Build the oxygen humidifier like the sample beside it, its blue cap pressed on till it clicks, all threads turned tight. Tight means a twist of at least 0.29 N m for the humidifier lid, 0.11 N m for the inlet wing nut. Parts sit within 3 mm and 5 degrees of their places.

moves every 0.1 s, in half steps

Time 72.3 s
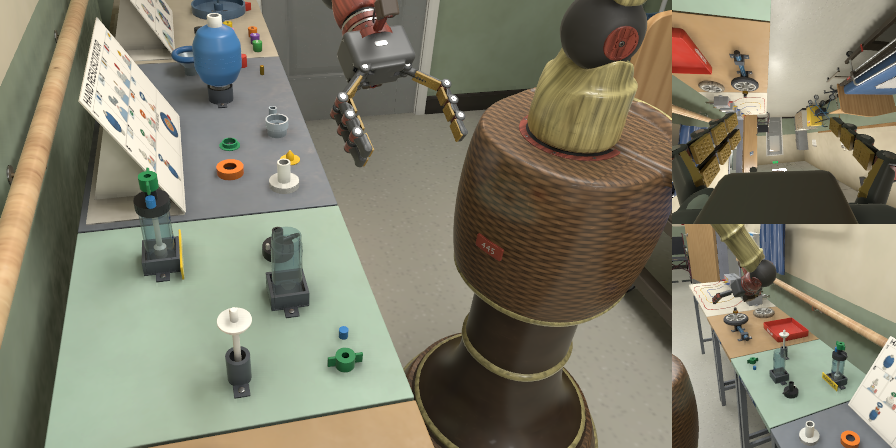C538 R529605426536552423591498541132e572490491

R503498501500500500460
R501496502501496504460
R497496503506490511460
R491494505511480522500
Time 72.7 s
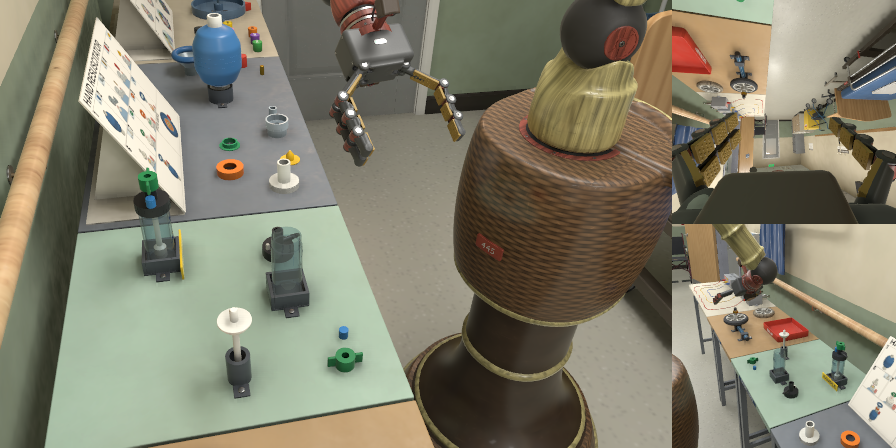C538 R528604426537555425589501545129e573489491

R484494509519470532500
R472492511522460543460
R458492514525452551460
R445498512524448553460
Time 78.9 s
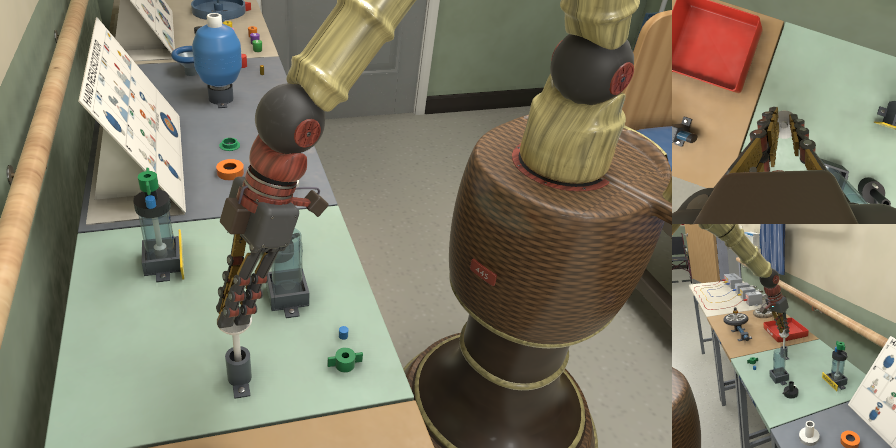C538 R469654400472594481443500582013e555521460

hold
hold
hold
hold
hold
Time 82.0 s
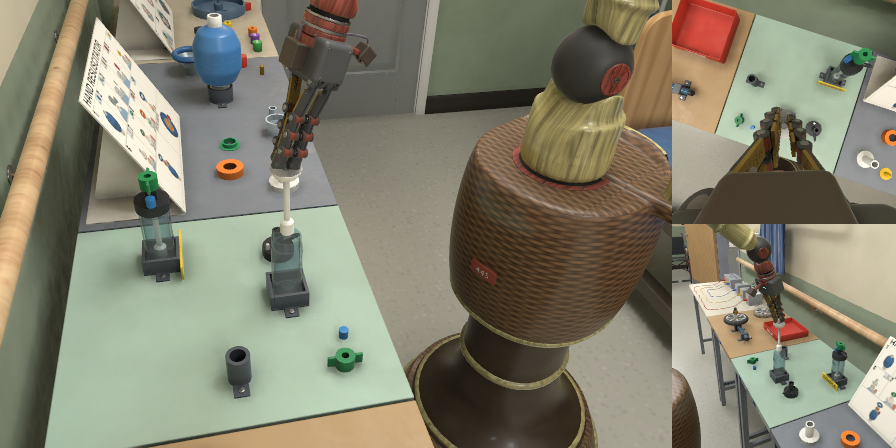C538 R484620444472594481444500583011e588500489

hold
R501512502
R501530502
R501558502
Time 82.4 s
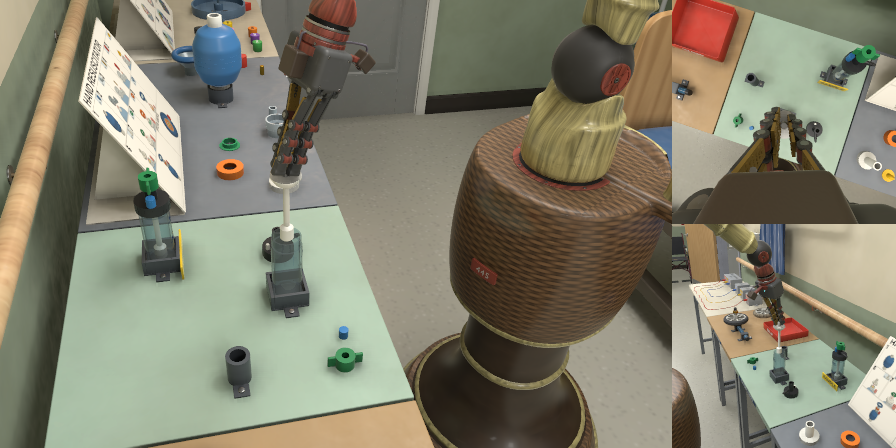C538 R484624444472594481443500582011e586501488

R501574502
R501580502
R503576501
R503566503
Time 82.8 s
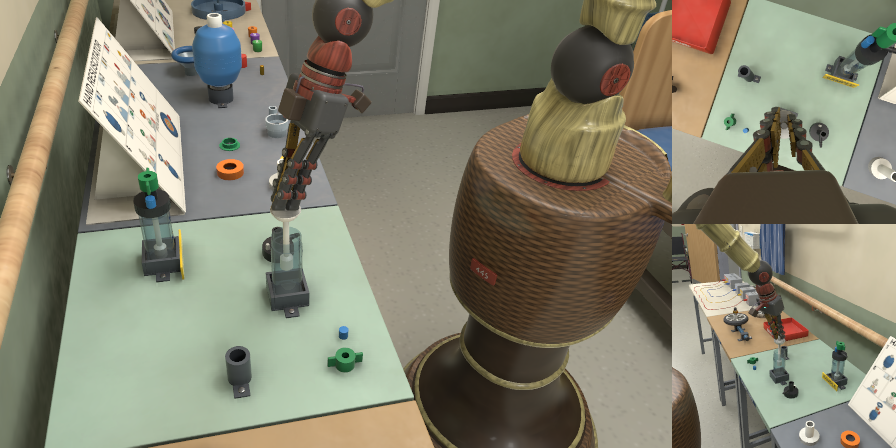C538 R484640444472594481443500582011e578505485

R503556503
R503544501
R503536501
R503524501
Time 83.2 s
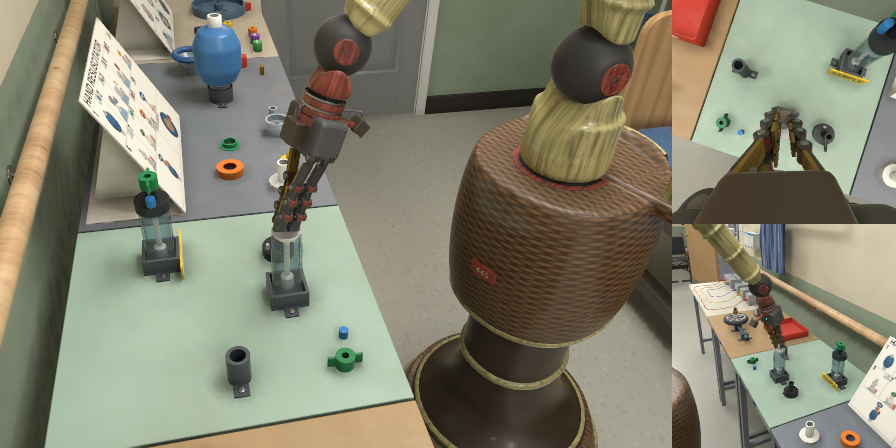C538 R484650445472594481443500582011e573508483

R503516501
hold
hold
R503498501
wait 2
R501498502500500500510
hold
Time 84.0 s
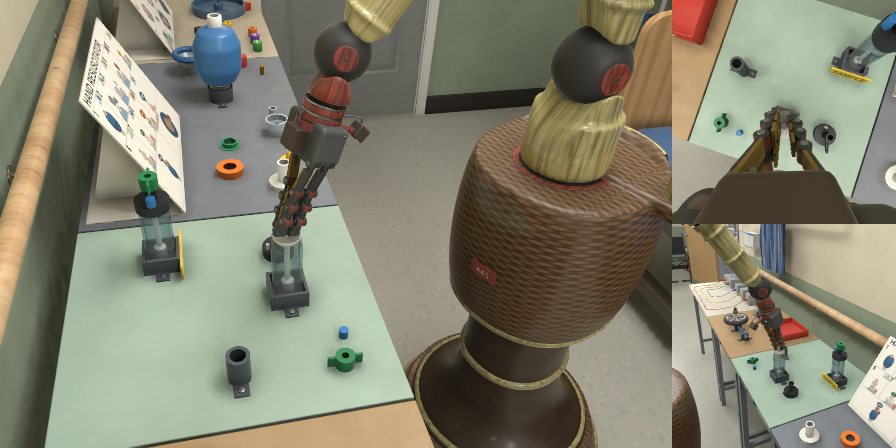C538 R484651445472594481443500582011e571509483

hold
hold
R503498501
hold
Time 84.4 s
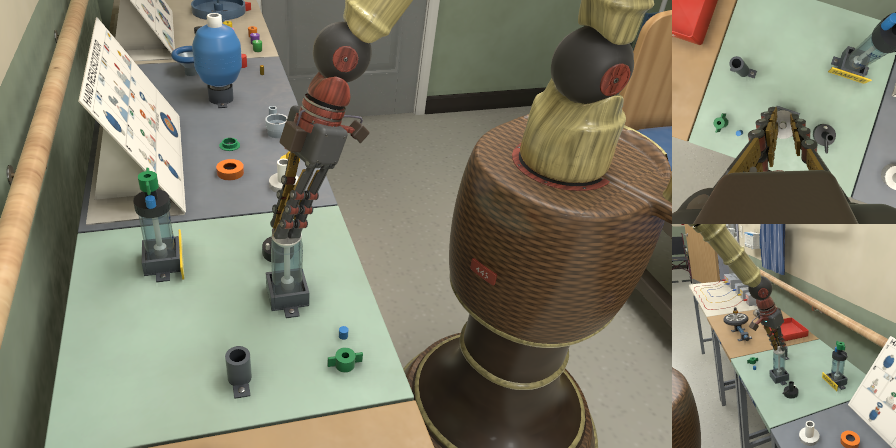C538 R484651445472594481443500582021e571509483

hold
hold
hold
hold
R501480502500498500540
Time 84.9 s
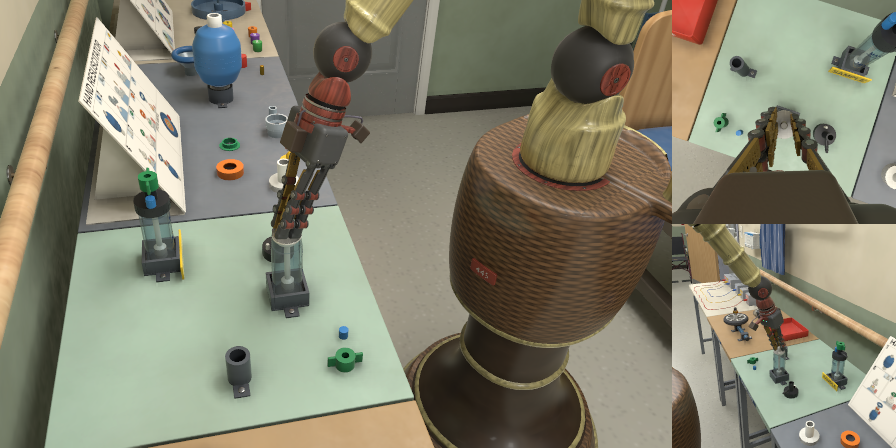C538 R484651445472594481443500582021e571509483

R500464506503498501540
R493456530505496503540
R489466558509492503540
R479478589515486506540
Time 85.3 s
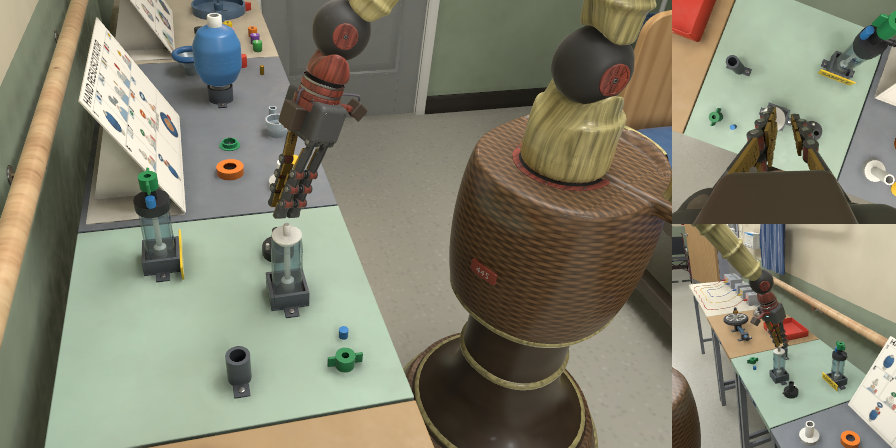C538 R482644452471594483440496580026e575507486

R475492603519480506540
R475524598523472501540
R482556580525466492540
R488586554525460475534
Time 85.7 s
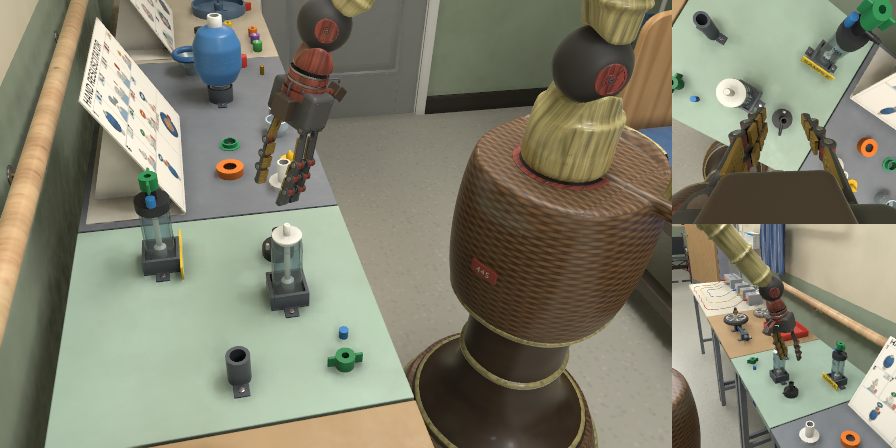C538 R478651470476597491425487564060e570508489

R496598533524460463500
R500592519518464465500
R503576510513474475500
R506552504506484487500
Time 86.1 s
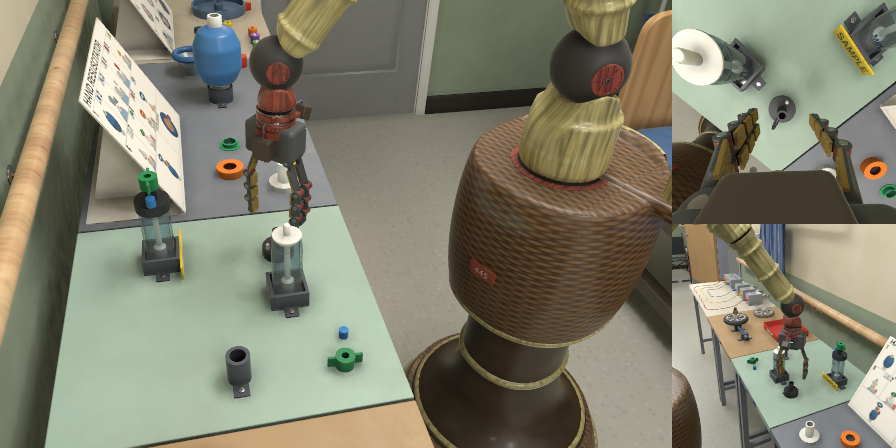C538 R477669473499600500411499545080e549520487

R507534502503492495500
R504516501500496500500
hold
hold
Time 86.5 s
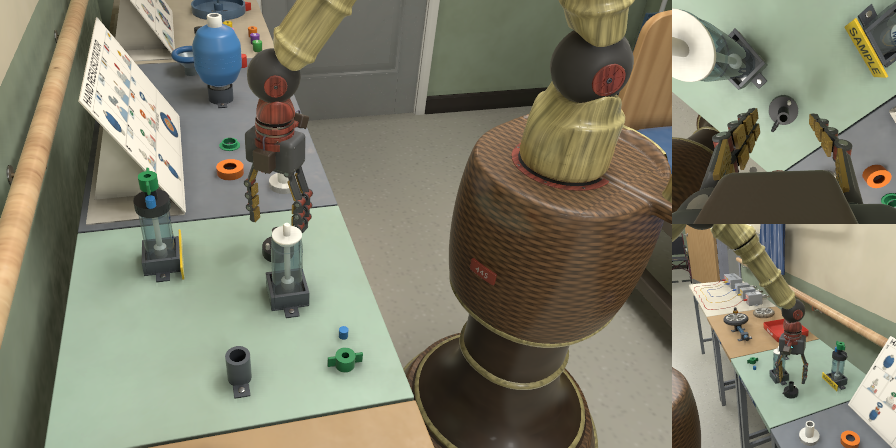C538 R478672474500600500409500542080e546523486

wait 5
R504496499
hold
hold
R502496499
hold
R502506499
R503518501
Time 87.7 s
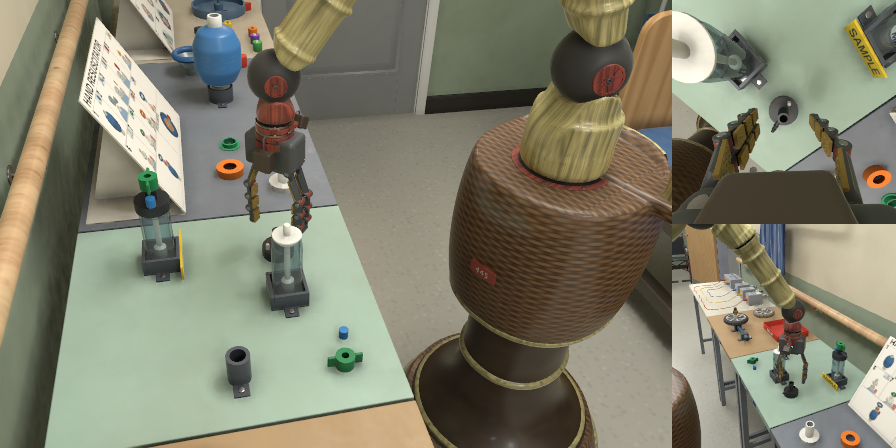C538 R477672473500600500409500542080e545523486

R504536501
R504546501
R504548501
R504540501
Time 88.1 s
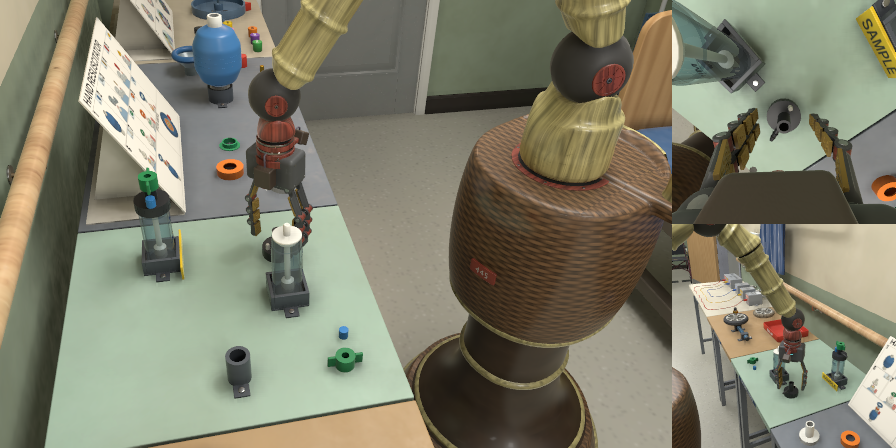C538 R478681473500600500409500542080e541528485

R502526499501502502500
R502516499
hold
hold
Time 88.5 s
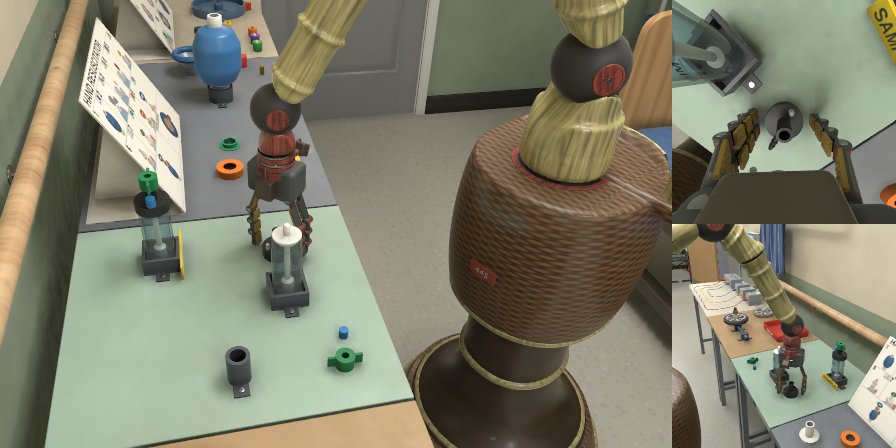C538 R478686473500600500410500543080e538531484

hold
hold
R502498499500500500460
R502498499500500500460
R502496499500500500460
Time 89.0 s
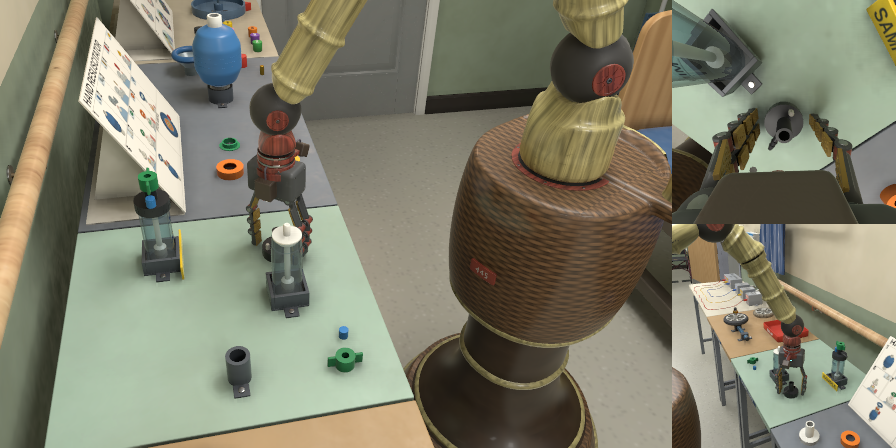C538 R478686473500600500410500543080e538531484

hold
R503496501500500500460
R503496501500500500460
R502496499500500500460
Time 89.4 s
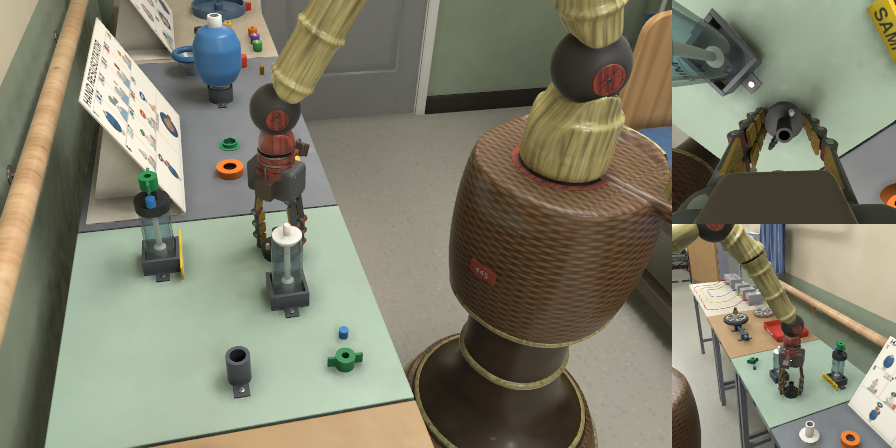C538 R478686474500600500410500543058e538531485

R502496499500500500490
R504498499500500500490
R502496499500500500490
R502496499
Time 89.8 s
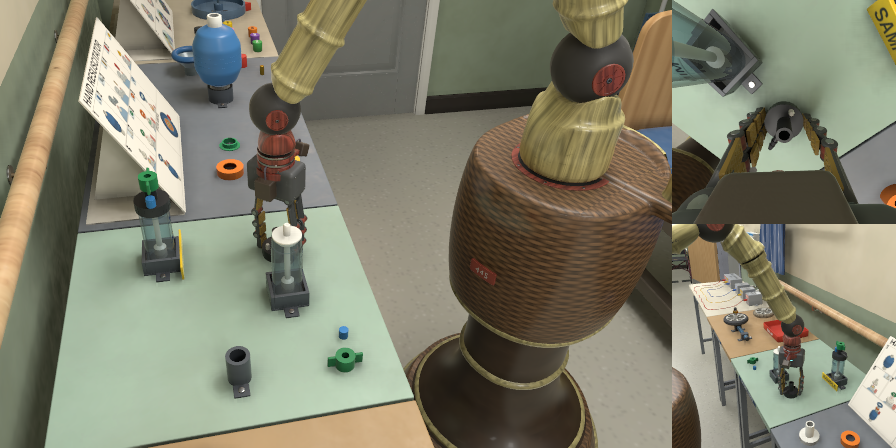C538 R478686473500600500410500543057e538531484

hold
hold
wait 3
R502478499501496502500
R504456499501488502500
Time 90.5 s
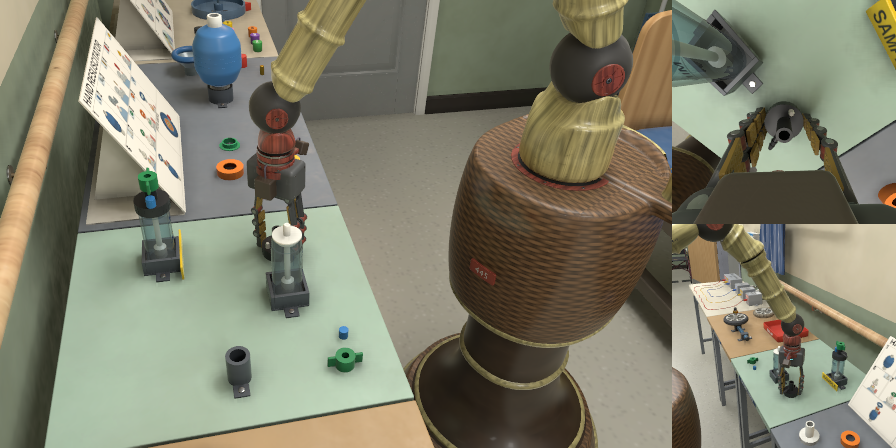C538 R478684473500600500409499541057e539530485

R503422497500472500500
R506400492500456500500
R506384481500440500500
R510386472500428500500
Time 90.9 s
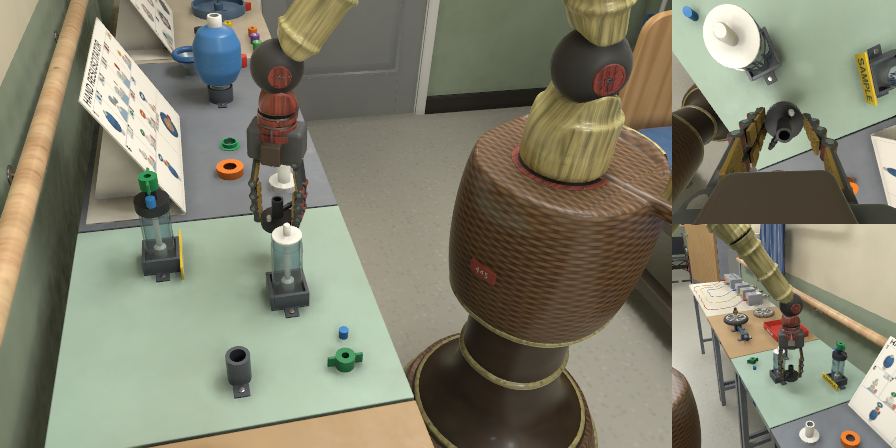C538 R478664471499600500400499510057e549520485

R514394458501418497500
R513404443501414497500
R518418427502412499500
R521432417500414500500
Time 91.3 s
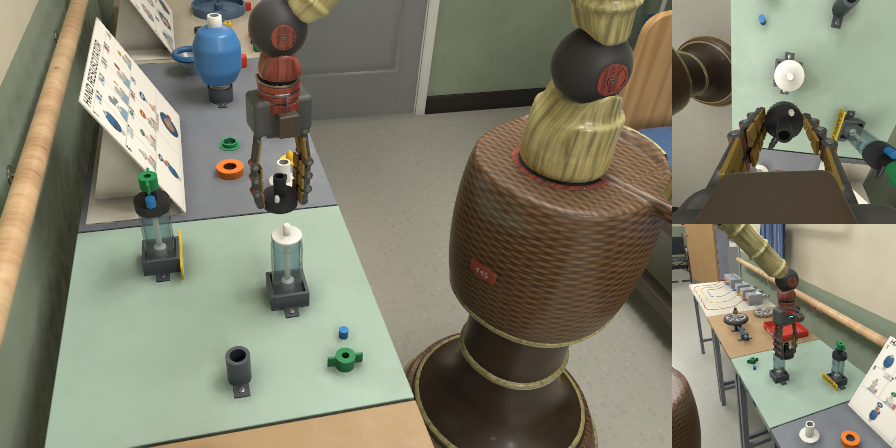C538 R481647459499600501412500452057e559512483

R525452414500422500500
R520470420497434499500
R516502444497454499500
R508526472497472499500
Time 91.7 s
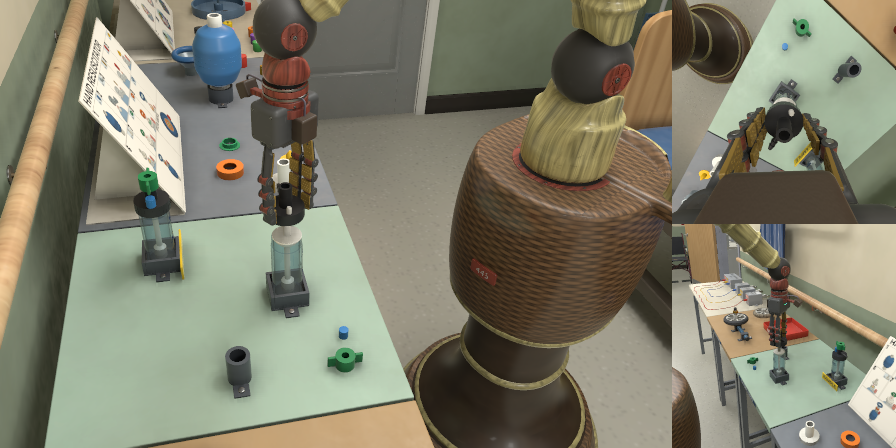C538 R484643445500600500439500421057e563510478

R504538494500486500500
R503532501
R503516503
R503504501498500501500
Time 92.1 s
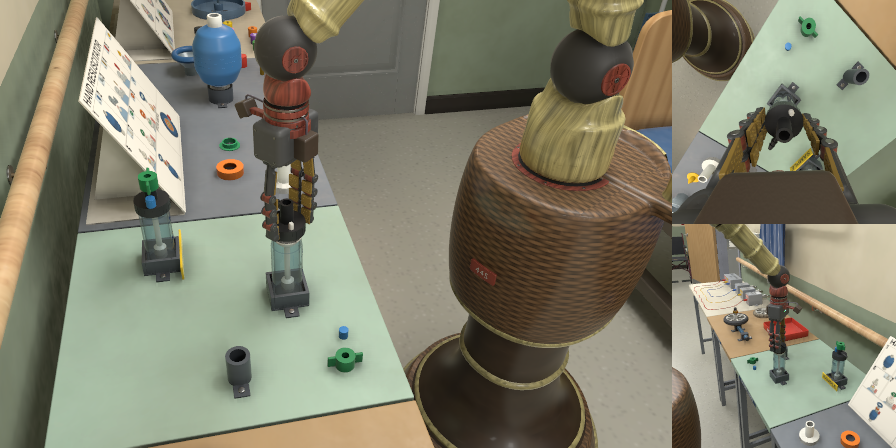C538 R485649445500600500442500419057e560513476

hold
hold
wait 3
R501498502
R501502502
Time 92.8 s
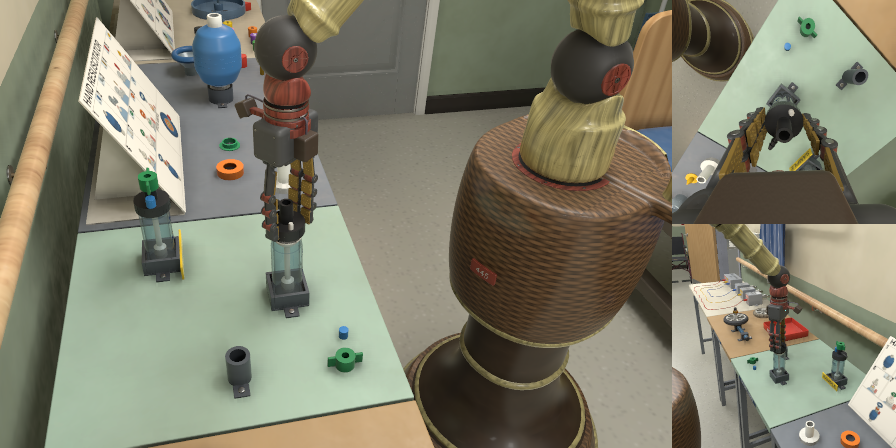C538 R484649445500600499442499419057e560513476

R503506501
R503508501
R503506501
R503506501
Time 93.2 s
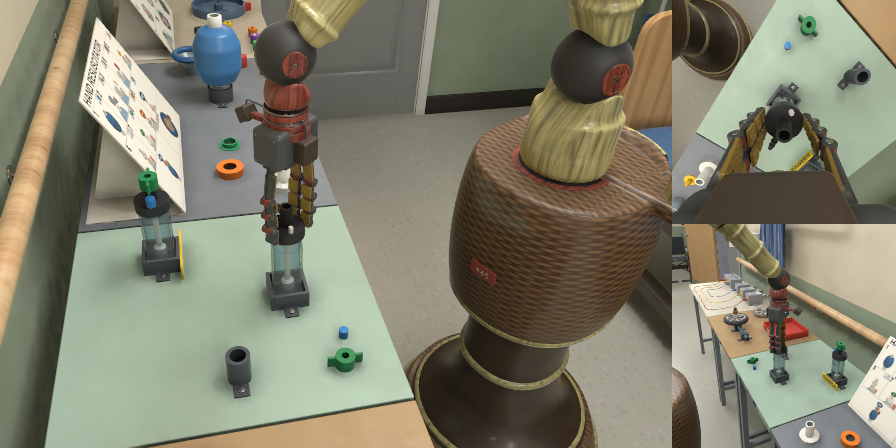C538 R484651445500600499442499419057e559513476

R503506501
R503508501
R503506501
R503506501
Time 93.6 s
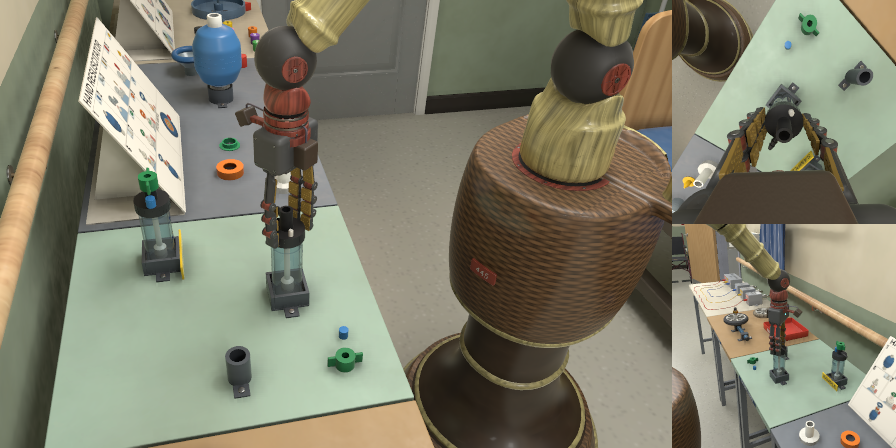C538 R484653445500600500442500419057e558514476

hold
hold
R503504501500544500500
R503504501500586500500
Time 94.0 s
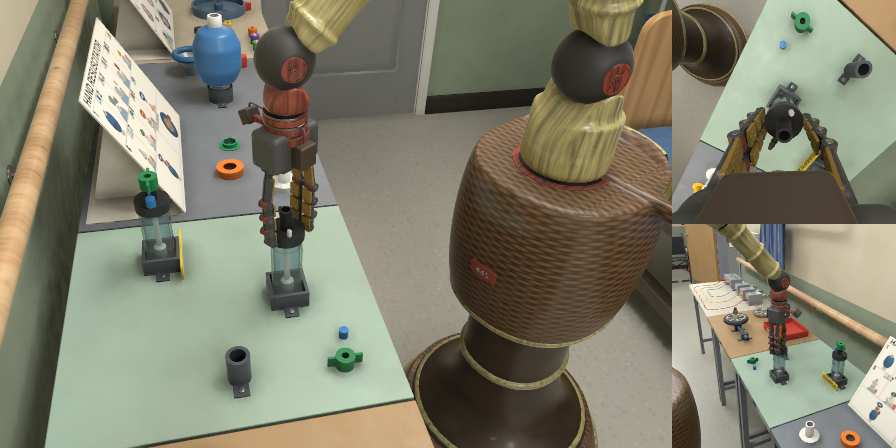C538 R484653445500600500428500430057e558514476

R503504501500610500500
R503504501500612500500
R503502501500614500500
R503502501498614501500
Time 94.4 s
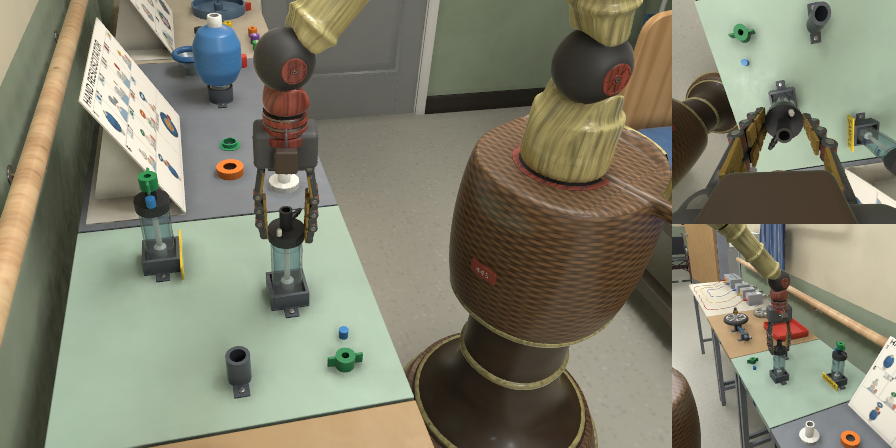C538 R484653445500600500400500500057e557514475

R503500501498614501500
R503500501498614501500
R504500501500614500500
R504498501500614500500
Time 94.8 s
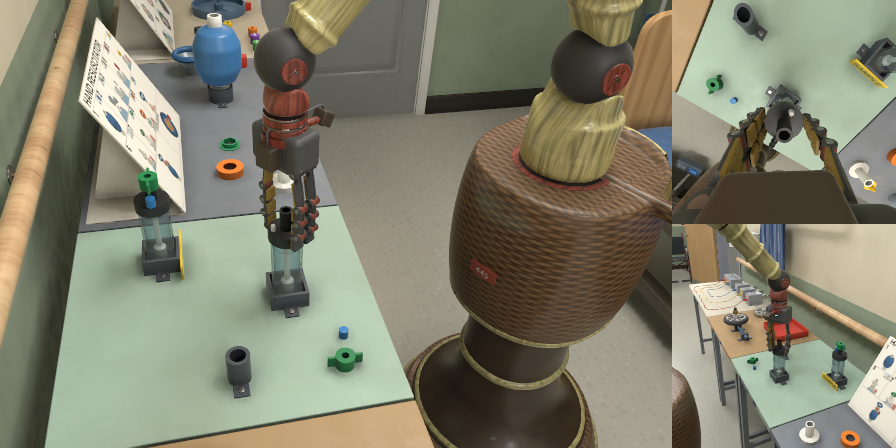C538 R484653445500600501429499570057e558514475

R504498501497614499500
R503498501497614499500
R503498501497614499500
R503498501497612499500
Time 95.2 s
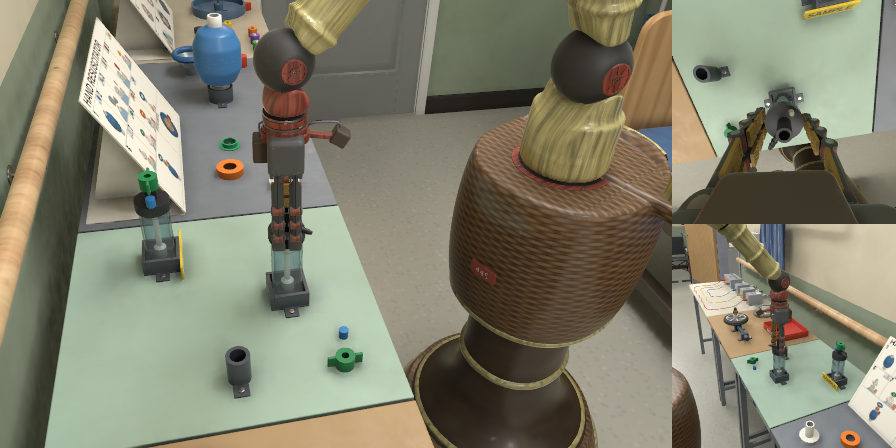C538 R484653445500600501500499600057e557514475

R504498501498612501500
R504498501498612501500
R502498499498612501500
R502498499497612499500
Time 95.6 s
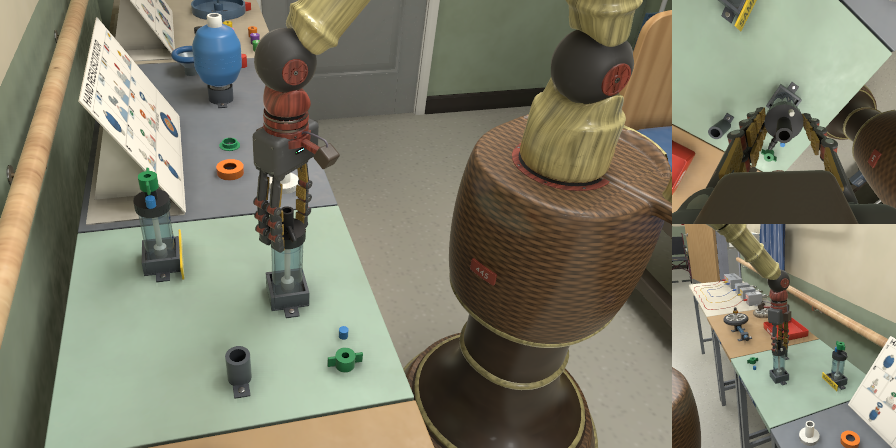C538 R484653445500600501570499572057e558514475

R502498499497614499500
R502498499498614501500
R503498501498612501500
R503498501498612501500
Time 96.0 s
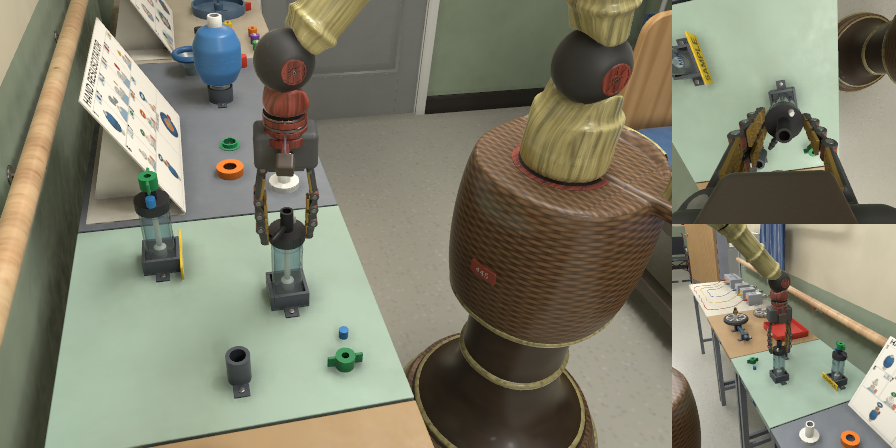C538 R484654445500600500599500511057e557514475

R503498501498612501500
R502498499500612500500
R502498499500612500500
R502498499500606500500
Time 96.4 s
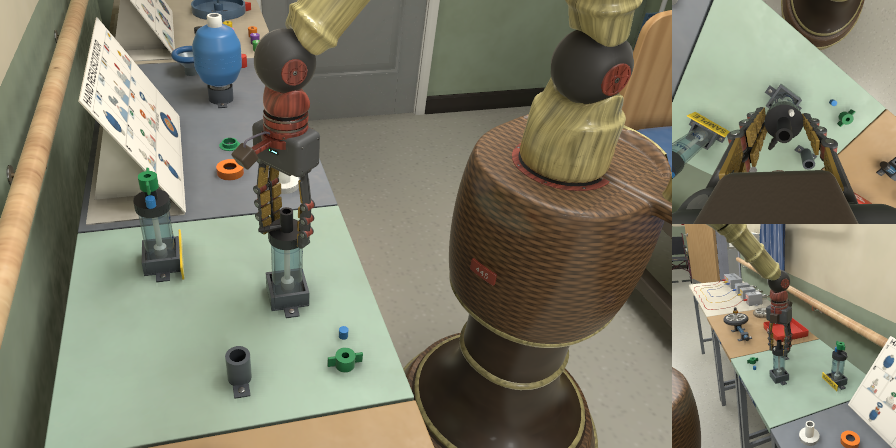C538 R484654445500600500579500438057e557514475

R503498501498570501500
hold
hold
R500498500500500500500
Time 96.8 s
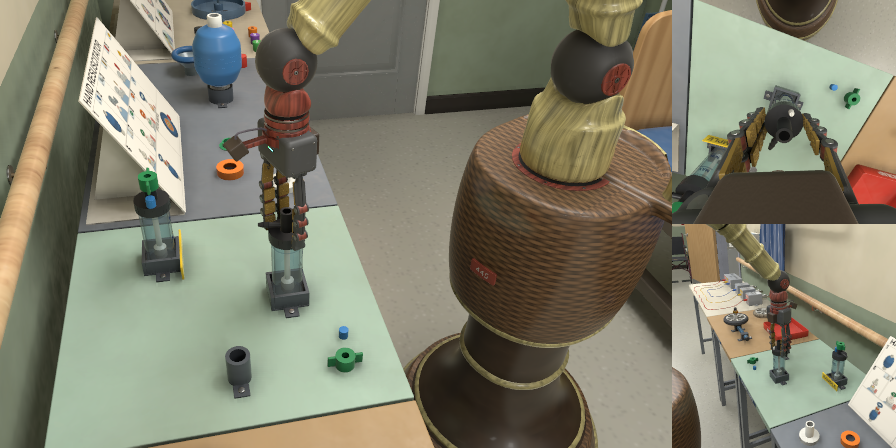C538 R485654445500600500556500417057e558514476

hold
hold
R503498501500500500540
R503498501500500500540
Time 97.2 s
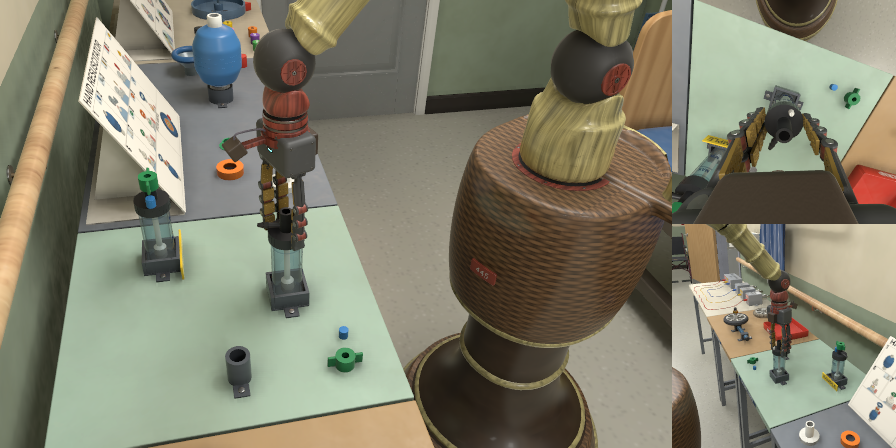C538 R484654445500600500556500417057e557514475

R503498501500500500540
R503498501500500500540
R502496499500500500540
R502496499500500500539
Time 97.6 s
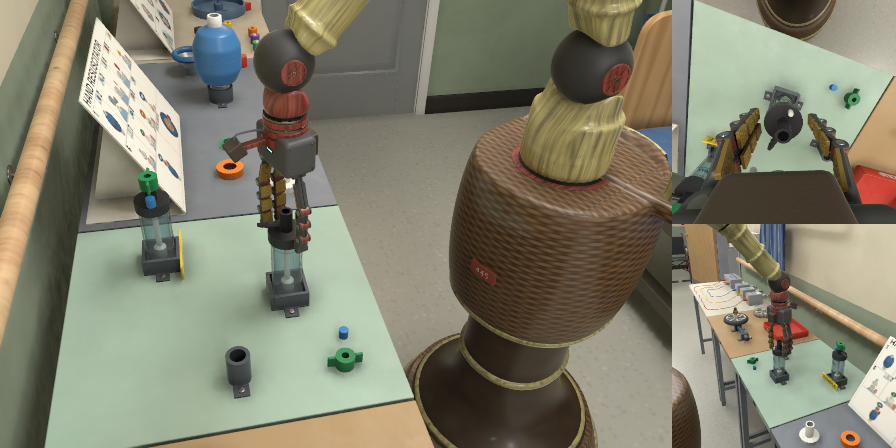C538 R484654445500600500556500417080e557514475

hold
hold
hold
hold
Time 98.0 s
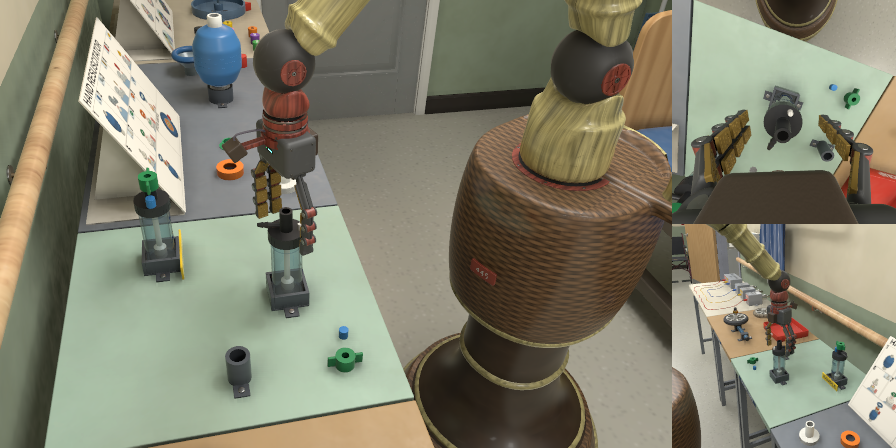C538 R484654445500600500556500417107e557514475

R501496502500476500500
R501496502501430502500
R503496501501394502500
R504496501500380500500
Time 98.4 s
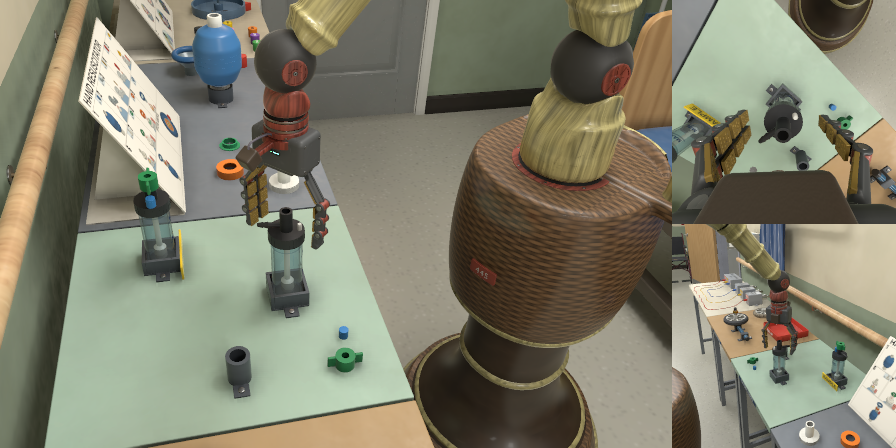C538 R484654445500600500584500446107e557514475

R503496501500380500500
R501496502500380500500
R501498502500380500500
R501496502500380500500
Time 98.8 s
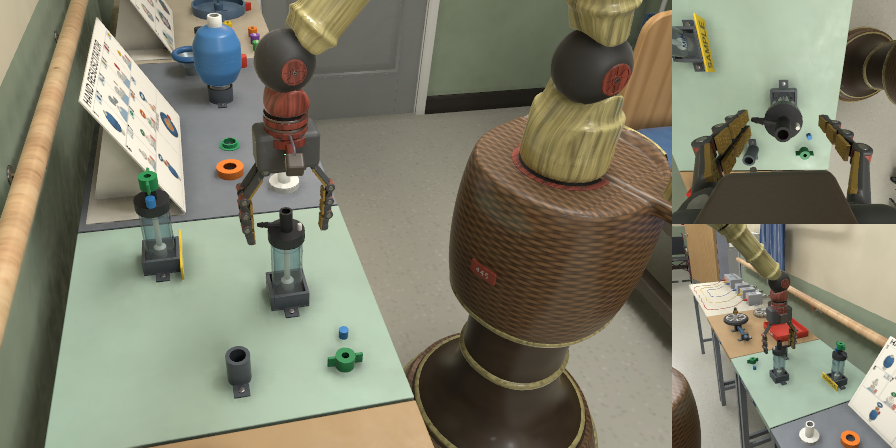C538 R485654445500600500596500526107e557514475

R503496501500380500500
R503496501500380500500
R503498501501380502500
R500498500501380502500
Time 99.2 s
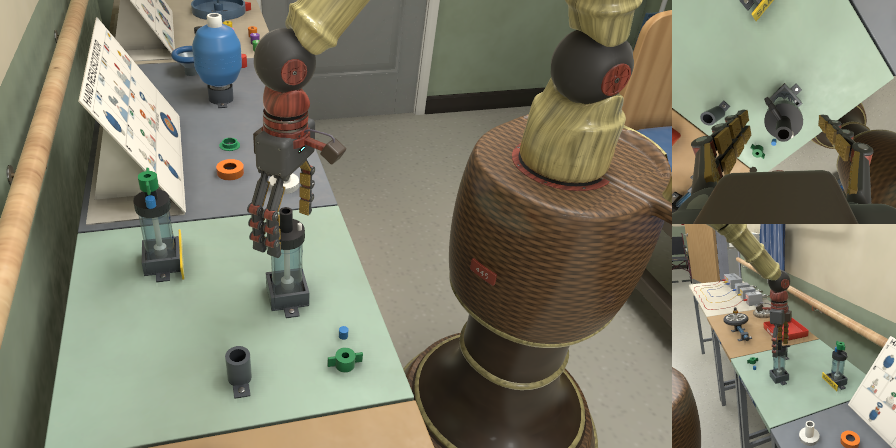C538 R485654445500600500535500594107e557514476

R502496499500380500500
R500496500502380499500
R501496502501380502500
R503498501501380502500
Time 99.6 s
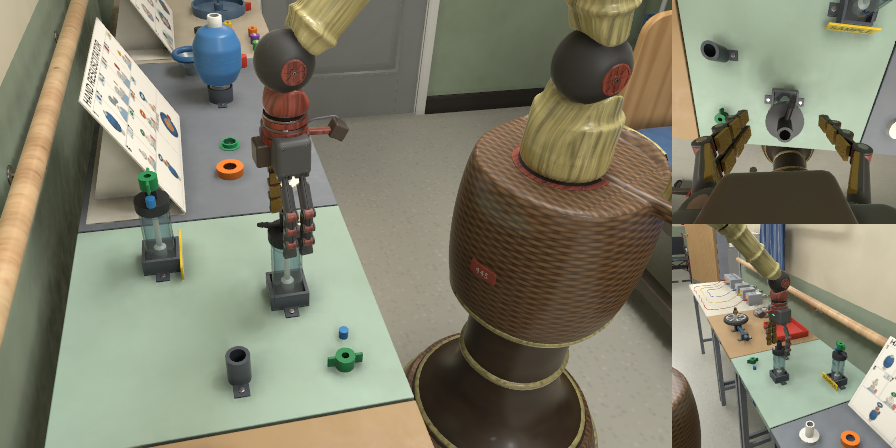C538 R484654445500600500454500589107e557514475

R503496503500380500500
R503496501502380499500
R500496500500380500500
R502498499501380502500
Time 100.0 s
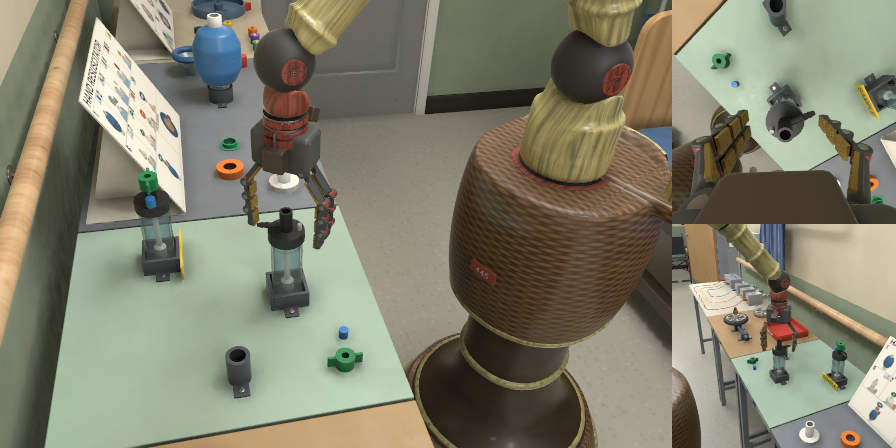C538 R485654445500600500406500535107e557514475

R501496502501380502500
R503496501501380502500
R501496502500380500500
R503498501500380500500
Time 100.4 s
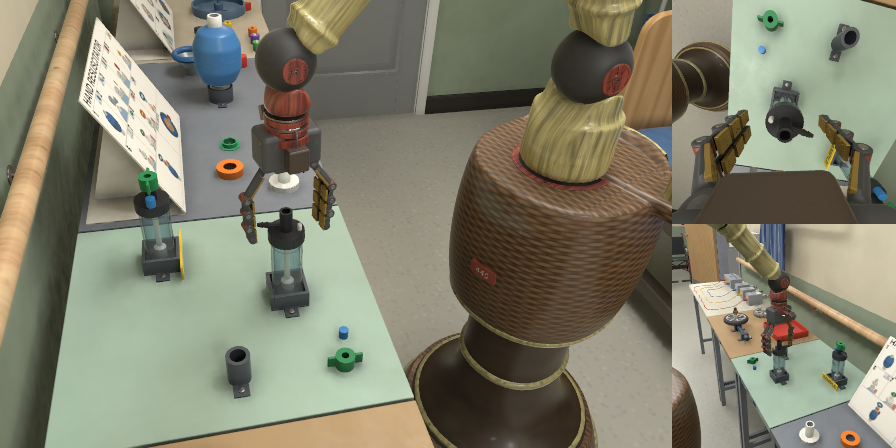C538 R485654445500600500417500445107e558514476

R500496500500380500500
R502496499501380502500
R503496501501380502500
R503498501501380502500
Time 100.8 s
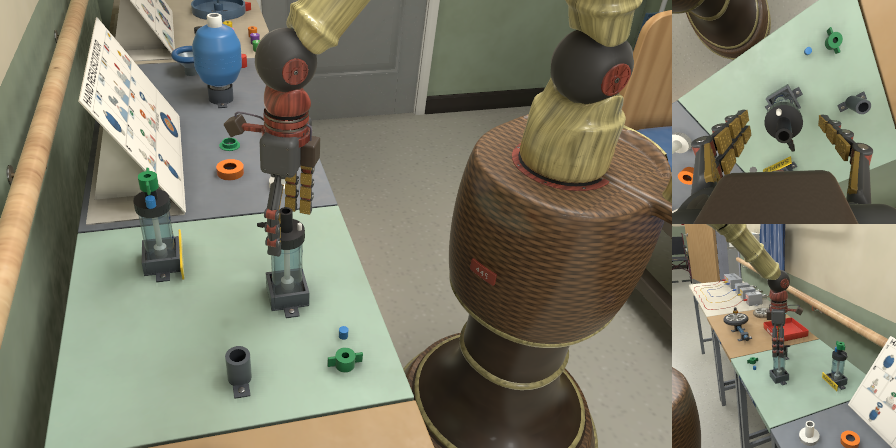C538 R485654445500600500485500401107e558514476

R501496502500406500500
R501496502500450500500
R503496501
hold
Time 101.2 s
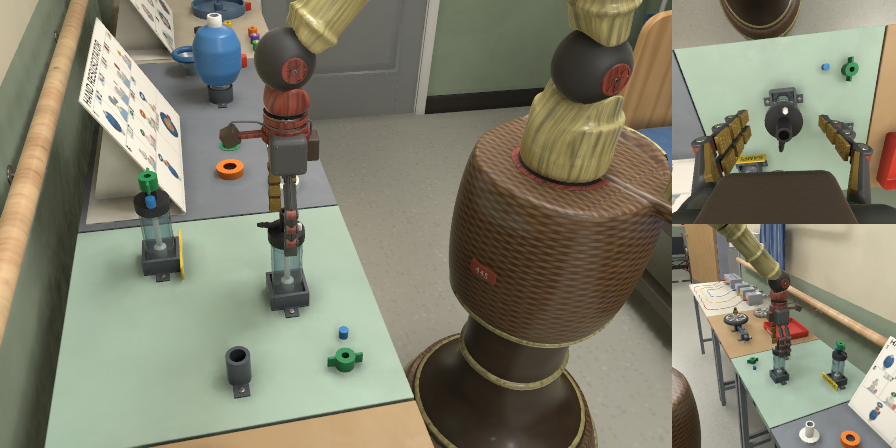C538 R484653445500600500518500402107e558514476

hold
R502498499500500500460
R500498500500500500460
R501498502500500500460
hold
